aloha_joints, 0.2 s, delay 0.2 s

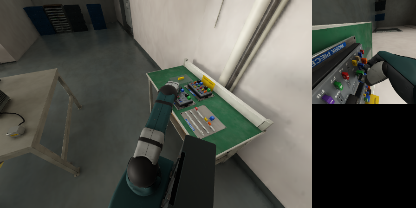R joints 87 69 60 -4 -57, 89 -802 878, -47 -50 -73, 71 -70 1, 0, tips 15 38 123, 18 56 125, 7 45 62. Torso joints 666. Base. Head -68 46. Camera -30 99 1618, 26 -64 -72, -93 -38 0
[1.510, 1.210, 1.046, -0.076, -0.992, 0.00, 0.015, 0.038, 0.123, 0.018, 0.056, 0.125, 0.007, 0.045, 0.062, 0.666, 0.000, 0.000, 0.000, -1.184, 0.804]

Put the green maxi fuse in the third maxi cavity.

[1.512, 1.218, 1.042, -0.077, -0.994, 0.00, 0.021, 0.066, 0.109, 0.022, 0.027, 0.110, 0.007, 0.045, 0.063, 0.665, 0.000, 0.000, 0.000, -1.182, 0.804]
